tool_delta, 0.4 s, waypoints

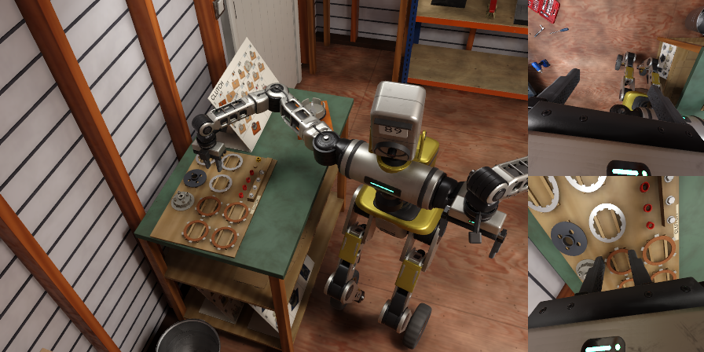R -323 1374 1278, 1 100 -1, 90 -1 -43, 39. L 381 1061 688, 0 100 0, -83 0 56, 110. Base. Camera 1527, -7 75 66, 100 10 0

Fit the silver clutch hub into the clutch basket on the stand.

R501500500500500500500 L500501500500500500500 B500500556
